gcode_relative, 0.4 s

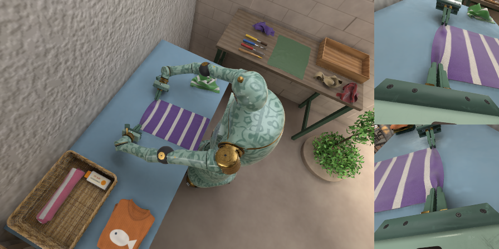R 611 -127 18, 1 87 -50, 100 -1 0, 4. L 623 122 18, -1 -87 -49, -100 1 1, 4. Base. Camera 268 528 1148, 5 -44 -90, -93 -36 12

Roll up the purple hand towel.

T1 G91 G1 X-3.0 Y-0.1 Z7.8 A0.8 B0.2 C0.0 S0.0
T2 G91 G1 X-3.4 Y0.7 Z7.6 A-0.7 B-0.2 C0.4 S0.9
